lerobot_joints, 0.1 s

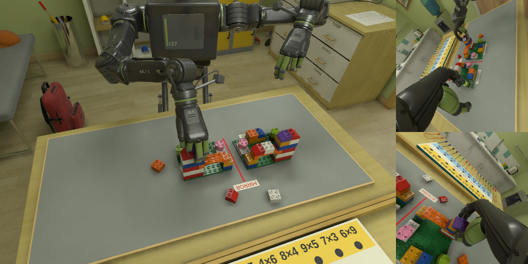R joints 84 6 -66 65 49 -79 38, 633 26 127, 1 -2 -100, 97 26 1, 37, tips 15 21 124, 22 74 125, 5 73 125, -10 42 57, -22 41 51. L joints 136 88 -106 120 106 -77 1, 373 330 214, 1 1 -100, -83 56 0, 48, tips 14 -15 125, 24 -78 125, 7 -78 125, -10 -41 66, -22 -39 59. Torso joints 307. Base. Camera 1094 -3 673, -70 5 -71, 6 100 1
{"right_j1.pos": 83.8, "right_j2.pos": 5.8, "right_j3.pos": -66.4, "right_j4.pos": 65.0, "right_j5.pos": 49.5, "right_j6.pos": -79.2, "right_j7.pos": 38.3, "right_grip.pos": 39, "right_thumb_x.pos": 14.9, "right_thumb_y.pos": 21.3, "right_thumb_z.pos": 124.3, "right_index_x.pos": 22.0, "right_index_y.pos": 73.7, "right_index_z.pos": 125.3, "right_middle_x.pos": 5.2, "right_middle_y.pos": 73.4, "right_middle_z.pos": 124.9, "right_ring_x.pos": -10.1, "right_ring_y.pos": 42.2, "right_ring_z.pos": 57.0, "right_little_x.pos": -21.8, "right_little_y.pos": 41.4, "right_little_z.pos": 51.2, "left_j1.pos": 135.6, "left_j2.pos": 88.0, "left_j3.pos": -105.8, "left_j4.pos": 120.1, "left_j5.pos": 105.6, "left_j6.pos": -77.4, "left_j7.pos": 0.9, "left_grip.pos": 50, "left_thumb_x.pos": 14.4, "left_thumb_y.pos": -14.7, "left_thumb_z.pos": 124.6, "left_index_x.pos": 23.5, "left_index_y.pos": -78.0, "left_index_z.pos": 125.3, "left_middle_x.pos": 6.6, "left_middle_y.pos": -78.2, "left_middle_z.pos": 125.0, "left_ring_x.pos": -9.7, "left_ring_y.pos": -40.6, "left_ring_z.pos": 66.4, "left_little_x.pos": -21.5, "left_little_y.pos": -39.2, "left_little_z.pos": 59.2, "t1.pos": 307.2, "forward.pos": 0.0, "left.pos": 0.0, "turn_left.pos": 0.0}

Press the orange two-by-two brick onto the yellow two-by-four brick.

{"right_j1.pos": 84.4, "right_j2.pos": 5.7, "right_j3.pos": -66.1, "right_j4.pos": 64.7, "right_j5.pos": 49.8, "right_j6.pos": -79.7, "right_j7.pos": 38.0, "right_grip.pos": 43, "right_thumb_x.pos": 14.9, "right_thumb_y.pos": 18.1, "right_thumb_z.pos": 124.3, "right_index_x.pos": 23.0, "right_index_y.pos": 74.7, "right_index_z.pos": 125.3, "right_middle_x.pos": 6.2, "right_middle_y.pos": 74.6, "right_middle_z.pos": 124.8, "right_ring_x.pos": -10.1, "right_ring_y.pos": 41.2, "right_ring_z.pos": 64.0, "right_little_x.pos": -21.8, "right_little_y.pos": 40.4, "right_little_z.pos": 55.2, "left_j1.pos": 135.6, "left_j2.pos": 88.0, "left_j3.pos": -105.8, "left_j4.pos": 120.1, "left_j5.pos": 105.6, "left_j6.pos": -77.4, "left_j7.pos": 0.9, "left_grip.pos": 50, "left_thumb_x.pos": 14.5, "left_thumb_y.pos": -15.0, "left_thumb_z.pos": 124.1, "left_index_x.pos": 23.5, "left_index_y.pos": -78.4, "left_index_z.pos": 125.3, "left_middle_x.pos": 6.4, "left_middle_y.pos": -78.2, "left_middle_z.pos": 125.0, "left_ring_x.pos": -9.7, "left_ring_y.pos": -40.6, "left_ring_z.pos": 66.0, "left_little_x.pos": -21.3, "left_little_y.pos": -39.3, "left_little_z.pos": 59.2, "t1.pos": 307.2, "forward.pos": 0.1, "left.pos": -0.1, "turn_left.pos": 0.0}
